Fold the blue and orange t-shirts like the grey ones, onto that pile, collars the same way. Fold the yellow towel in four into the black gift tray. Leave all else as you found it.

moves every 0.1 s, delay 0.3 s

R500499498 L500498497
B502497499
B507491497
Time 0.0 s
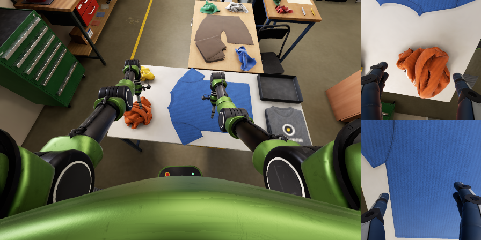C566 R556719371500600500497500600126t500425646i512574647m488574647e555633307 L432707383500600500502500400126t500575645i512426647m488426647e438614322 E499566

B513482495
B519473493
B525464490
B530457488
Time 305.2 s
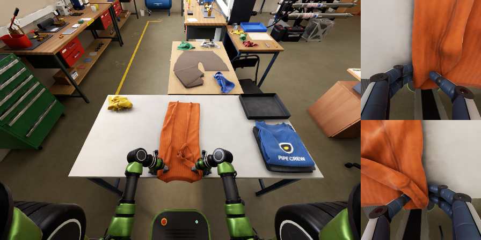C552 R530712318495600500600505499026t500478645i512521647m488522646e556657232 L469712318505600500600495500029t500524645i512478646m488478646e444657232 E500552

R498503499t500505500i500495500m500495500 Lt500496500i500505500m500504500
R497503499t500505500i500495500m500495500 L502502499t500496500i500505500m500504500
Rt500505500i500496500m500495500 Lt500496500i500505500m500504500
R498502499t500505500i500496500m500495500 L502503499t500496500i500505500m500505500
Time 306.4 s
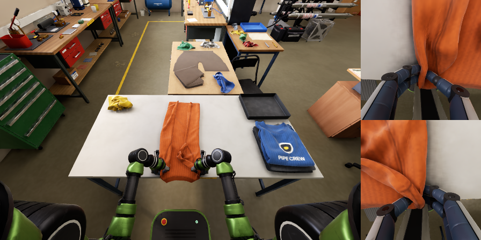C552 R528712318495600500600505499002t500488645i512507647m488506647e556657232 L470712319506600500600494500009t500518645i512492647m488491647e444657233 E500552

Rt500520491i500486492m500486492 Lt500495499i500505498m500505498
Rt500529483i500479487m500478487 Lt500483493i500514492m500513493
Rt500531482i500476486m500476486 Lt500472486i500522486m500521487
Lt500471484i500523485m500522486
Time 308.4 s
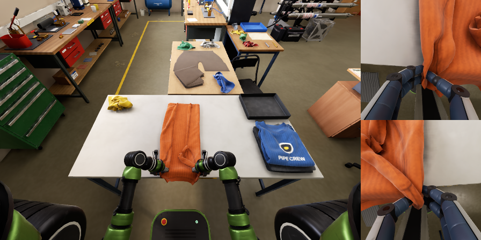C552 R529697312498599510600502500000t500490644i512503646m488501646e557655222 L470697312502600510600498499001t500516644i512499646m488499646e442656222 E500552

R501473465505500499500 L499473465505500502500
R501482474 L499481475
hold
R500497496 L500497496
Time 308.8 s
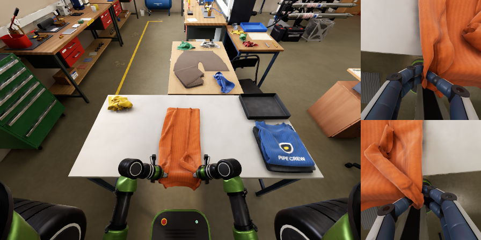C552 R529688303500599515600500500000t500490644i512503646m488501646e560653213 L469689303500599515600500499001t500516644i512499646m488499646e441653213 E500552

hold
hold
hold
hold
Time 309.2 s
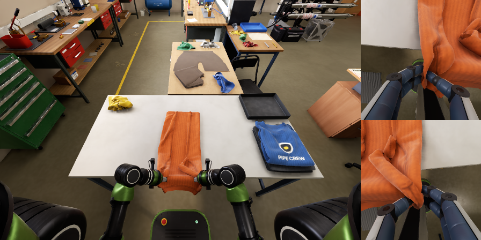C552 R529685299500598517600500500000t500490644i512503646m488501646e562650206 L469685299499599517600501499001t500516644i512499646m488499646e439650207 E500552

hold
hold
hold
hold
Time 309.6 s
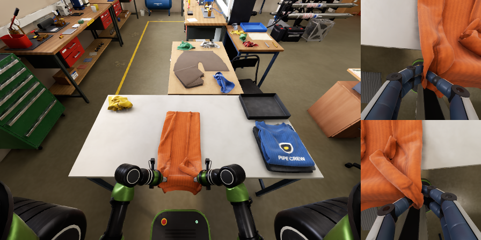C552 R529685298500599517600500500000t500490644i512503646m488501646e562650206 L469685299499599517600501499001t500516644i512499646m488499646e439650207 E500552

R500498500 L500498499
R500494499e501493499 L500494499e500493499
R500487499e501486499 L500487499e500486499
R500480499e501478499 L500480500e500478499
R500473500e500474500 L500473500e501474500
R500467500e500472501 L500467500e501472501
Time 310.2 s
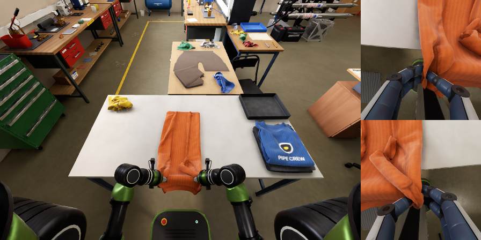C552 R529685298500599517600500500000t500490644i512503646m488501646e562651206 L469685299499599517600501499001t500516644i512499646m488499646e439651207 E500552

R500465500e500472501 L500465500e501472501
R500467500e500472501 L500467500e501472500
R500470500e500472500 L500470499e500472499
R500472499e500472499 L500472499e500472499
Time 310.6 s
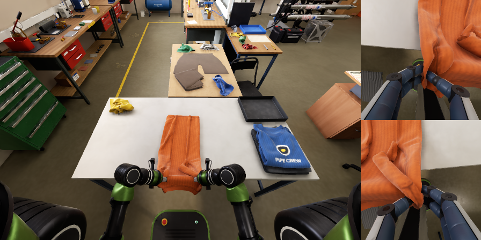C552 R529684298500599517600500500000t500490644i512503646m488501646e562651207 L469684299499599517600501499001t500516644i512499646m488499646e439652207 E500552

R500472499e500472499 L500472499e500472499
R500472499e500472499 L500472500e501472499
R500472500e500472499 L500472500e501472499
R501471500e500472500 L500471500e501472500
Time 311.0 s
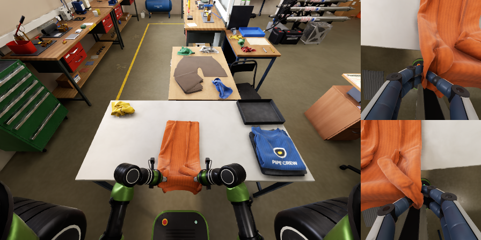C552 R529683298500599517600500500000t500490644i512503646m488501646e562651207 L469683299499599517600501499001t500516644i512499646m488499646e439652207 E500552

R501472500e500472499 L500472500e500472499
R500471500e500472500 L500471500e500472499
R500472499e501472499 L500472500e500472499
R500473499e501472499 L499472499e500472499
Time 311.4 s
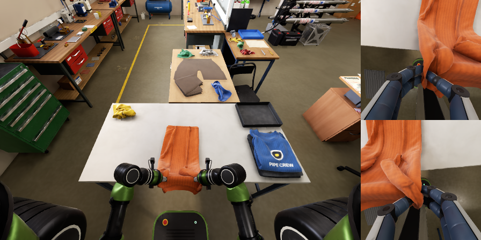C552 R529683298500599517600500500000t500490644i512503646m488501646e562651207 L469683299499599517600501499001t500516644i512499646m488499646e439652207 E500552

R500475499e501472499 L499475499e500472498
R500479500e501472498 L500479499e500472497
R500485500e501478498 L500485500e500478498
hold
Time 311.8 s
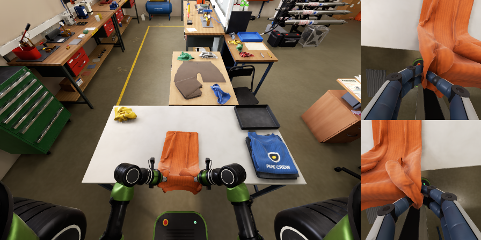C552 R529683298500599517600500500000t500490644i512503646m488501646e562651207 L469683299499599517600501499001t500516644i512499646m488499646e439652207 E500552

hold
hold
R500498500
hold
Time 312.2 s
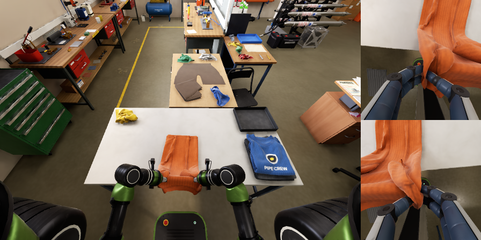C552 R529685298500599517600500500000t500490644i512503646m488501646e562650206 L469685299499599517600501499001t500516644i512499646m488499646e439650207 E500552

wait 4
R500501499 L500501499
R500506499e501506499 L500506499e500506499
R500514499e501515499 L500514499e500515499
R500523500e500523499 L500523500e500523499
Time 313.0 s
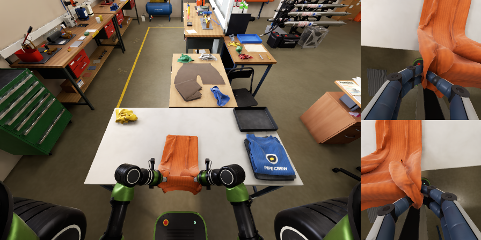C552 R529685298500599517600500500000t500490644i512503646m488501646e562650206 L469685299499599517600501499001t500516644i512499646m488499646e439650207 E500552

R500531500e500526499 L500530500e500526498
R500532500e500526498 L500532500e500526498
R500529500e500526499 L500529500e500526499
R500526500e500526499 L500526500e500526499
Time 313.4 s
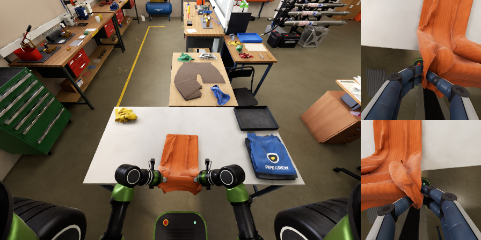C552 R529686298500599517600500500000t500490644i512503646m488501646e562649206 L469686299499599517600501499001t500516644i512499646m488499646e439649207 E500552

R500525500e500526500 L500525499e500526499
R500524499e500526500 L500525499e500526499
R500521499e500527501 L500521500e500527500
Re500522501 L500513500e501522501
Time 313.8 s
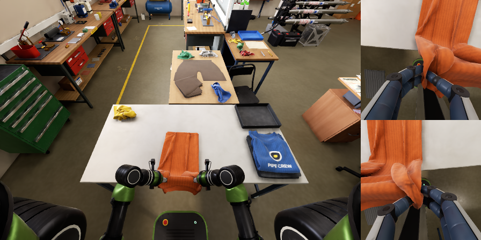C552 R529687298500599517600500500000t500490644i512503646m488501646e562649206 L469687299499599517600501499001t500516644i512499646m488499646e438649206 E500552

R500506500
hold
hold
hold
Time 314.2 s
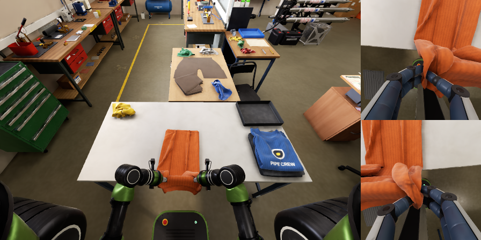C552 R529685298500599517600500500000t500490644i512503646m488501646e562649206 L469685299499599517600501499001t500516644i512499646m488499646e438649206 E500552

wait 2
B504500500
B514499500
B525499500
B536499500
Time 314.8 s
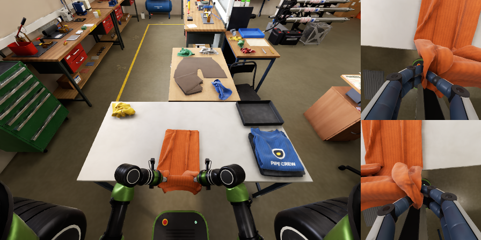C552 R529685298500599517600500500000t500490644i512503646m488501646e562650206 L469685299499599517600501499001t500516644i512499646m488499646e439650207 E500552

B545498499
B553497499
B557498500
B560498500
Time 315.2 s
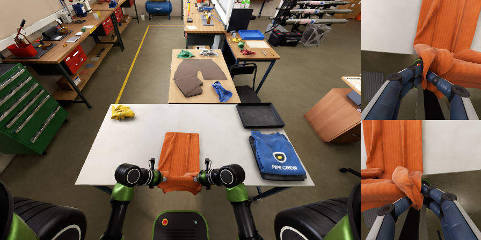C551 R529685300500598518600500500000t500490644i512503646m488501646e562650209 L469685300499598517600501499001t500516644i512499646m488499646e439651210 E500552

B560497499
B558497499
B554498500
B549498500
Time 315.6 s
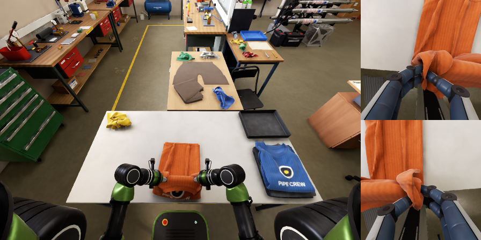C552 R529685298500599517600500500000t500490644i512503646m488501646e562650206 L469685298499599517600501499001t500516644i512499646m488499646e438650206 E500552

B541498500
B531499499
B520499500
hold
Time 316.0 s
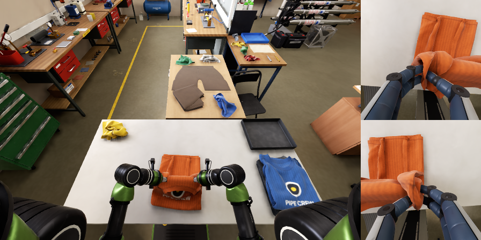C552 R529685298500599517600500500000t500490644i512503646m488501646e562650205 L469685298499599517600501499001t500516644i512499646m488499646e438650206 E500552

hold
hold
hold
hold
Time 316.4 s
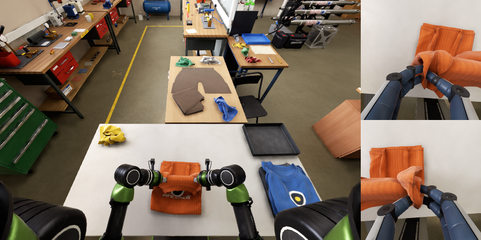C552 R529685297500599517600500500000t500490644i512503646m488501646e562650204 L469685297499599517600501499001t500516644i512499646m488499646e438650204 E500552

hold
hold
hold
hold
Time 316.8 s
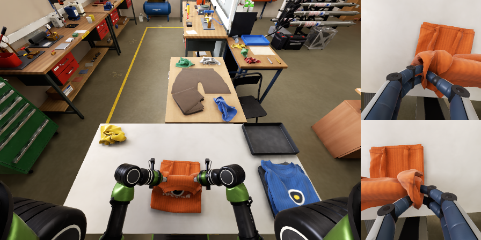C552 R529685299500598517600500500000t500490644i512503646m488501646e562650207 L469685299499599517600501499001t500516644i512499646m488499646e439650208 E500552

hold
hold
hold
hold
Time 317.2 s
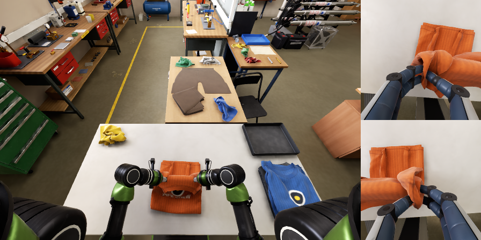C552 R529685298500599517600500500000t500490644i512503646m488501646e562650206 L469685299499599517600501499001t500516644i512499646m488499646e439650207 E500552

hold
hold
hold
hold
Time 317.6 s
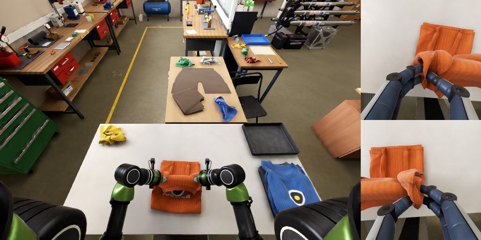C552 R529685298500599517600500500000t500490644i512503646m488501646e562650206 L469685299499599517600501499001t500516644i512499646m488499646e439650207 E500552

hold
hold
hold
hold
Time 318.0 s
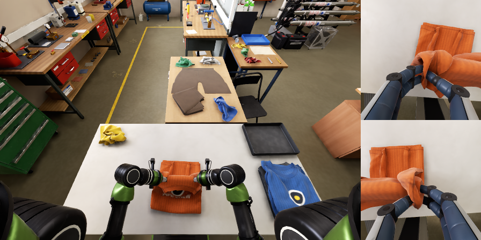C552 R529685298500599517600500500000t500490644i512503646m488501646e562650206 L469685299499599517600501499001t500516644i512499646m488499646e439650207 E500552

hold
hold
R500507510493501500500 L500507511493499500500
R501514521486503500500 L501514523486499500500
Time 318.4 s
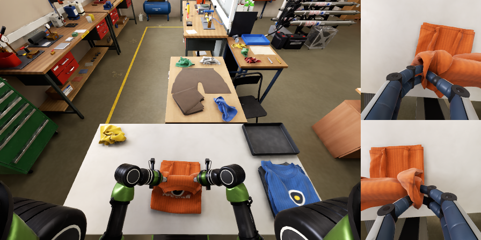C552 R529685298500599517600500500000t500490644i512503646m488501646e562650206 L469685299499599517600501499001t500516644i512499646m488499646e439650207 E500552

R501520531480504500500 L501520533481498500500
R502523534478504500500 L501523537478498499500
R501525534478504500500 L501526537478498499500
R502526531478504499500 L501527534478498500500
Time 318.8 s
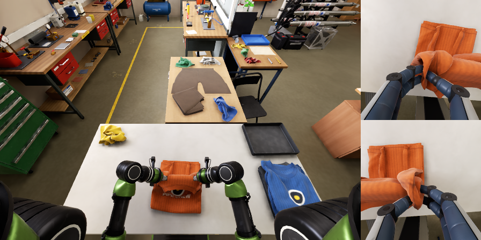C552 R529687301500599511600500499000t500490644i512503646m488501646e560653213 L469687302499599511600501500001t500516644i512499646m488499646e440653214 E500552

R501528529478505499500 L501529532478498500500
R501531527478506498500 L501530531478498501500
R501534527478506498500 L501533531478497501500
R501537528477506497500 L501536531477497501500
